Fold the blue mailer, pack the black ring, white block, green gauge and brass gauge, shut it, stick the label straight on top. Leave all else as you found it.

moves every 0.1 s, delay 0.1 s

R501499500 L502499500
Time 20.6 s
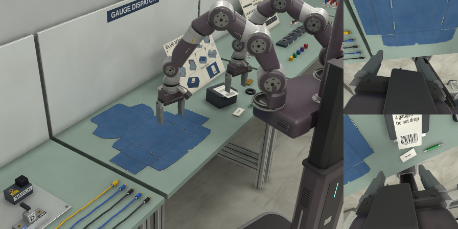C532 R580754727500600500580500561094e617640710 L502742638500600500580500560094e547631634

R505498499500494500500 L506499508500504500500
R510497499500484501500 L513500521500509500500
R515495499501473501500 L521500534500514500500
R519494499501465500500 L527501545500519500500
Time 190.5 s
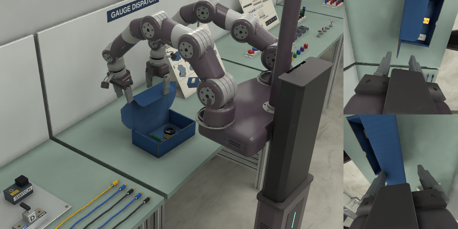C532 R488740693500600500424500565073e537638670 L455729654515597520575503434050e491632608

R501500500501500501460
R501500501501500500479
hold
R501500500500499500540
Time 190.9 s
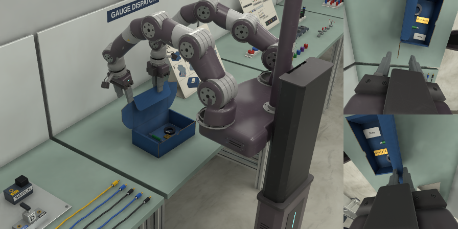C532 R488740693499600501424499565015e537638670 L455729654515597520575503434050e491633608

R501500500500499501540
R501500500500500501540
R502501500500500500540
R501501500500500500534
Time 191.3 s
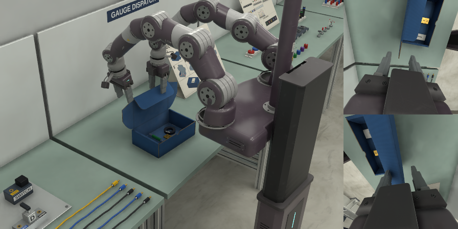C532 R488740693499600501424499565075e537638670 L455729654514597520575503434050e491632608

hold
R501497499501500501500
R503487498502500502500
R505475496503500503500
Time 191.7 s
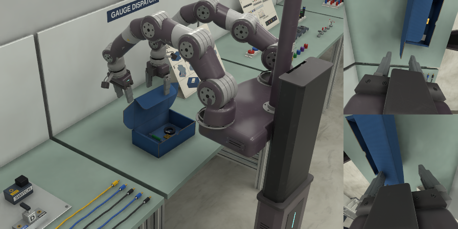C532 R488740693499600501424499565094e537637670 L455729654515597520575503434050e491633608

R506468495504500504500
R508467499503500505460
R518479517497500505460
R528493535490499505471
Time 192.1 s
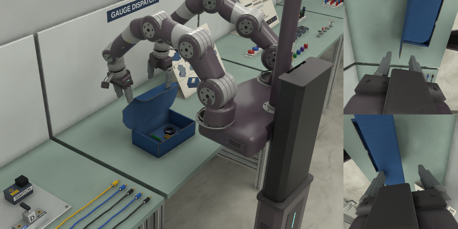C532 R491726693492600505424490564064e545624668 L455729654515597520575503433050e491632608

R533503544488499506500
R533508544488499506500
R527508534490499504500
R519506523494499503500
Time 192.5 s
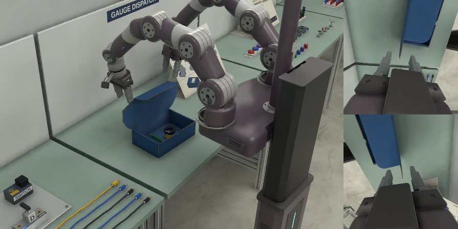C532 R504728712484598487424496565050e554627685 L455729655515597520575503434050e491633608

R510503510497500502500
hold
hold
R500499499
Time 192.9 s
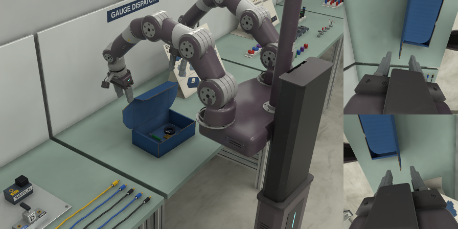C532 R508730716482597483424497565050e555628688 L455729654514597520575503434050e491632608

hold
hold
R501509500500500499500 L499508498499500500500
R501519500499501499500 L498519496499500499500
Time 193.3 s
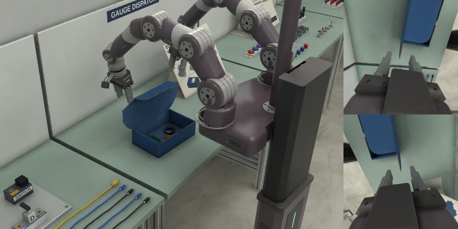C532 R508730716482597483424497565050e555629688 L455729654515597520575503434050e491632608

R500529499499501499500 L497529497499500499500
R500533499499501498500 L498533498499500499500
R501528500 L500528498
R501519499500501500460 L501520498500500500460
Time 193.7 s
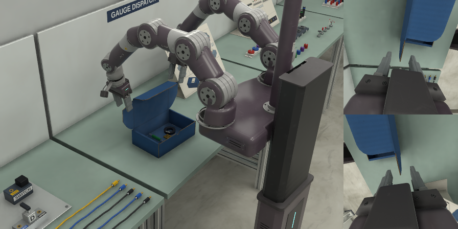C532 R508743716485597481424501566050e551639691 L454742653517597518575499433050e486643610

R502509498500500501460 L502509499500500500460
R501502499501500501460 L502502499500500501460
R501499499501500500483 L502499499500500501489
R501499499500500500500
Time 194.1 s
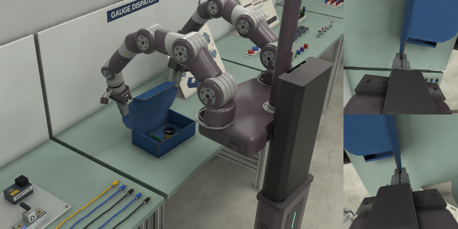C532 R508747716484597482425500566003e551641692 L454746653516597518574500433005e486645611

hold
R502499498500503500500 L502499499500496500500
R506499492500519501500 L508499494501480500500
R510500486501536501500 L515499490501464501500
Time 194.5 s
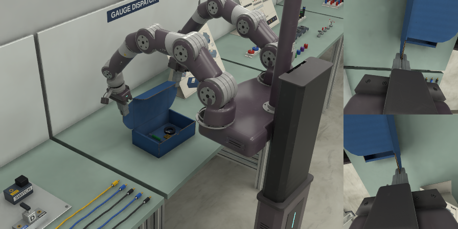C532 R508747716483597483429500570002e552638691 L454746653515597519579500439005e487643610

R510500481500544501500 L520499490501457501500
R508500480499545500500 L521499493501455500500
R504500480499545501500 L521500498501455499500
R501501480499543501500 L520500501502457500500
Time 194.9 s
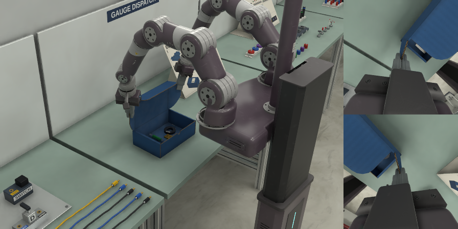C532 R512747708474597499487498599002e553631684 L462746650499597526600502499004e496634608

R499501483499538501500 L517501502501462500500
R498500486499533500500 L514501504501467499500
R498500489498526500500 L511501504501474499500
R502500498499505500500 L502501501500496499500
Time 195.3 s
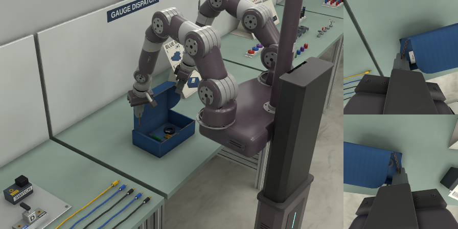C532 R511747702475596512536498593002e550629678 L469746651486596524588501548002e500630613

R506500506500483500500 L494501497500517499500
R507500510500474500500 L491501493499526500500
R504499514499467499500 L487500495498533500500
R500499518498460497540 L482500498497539498540
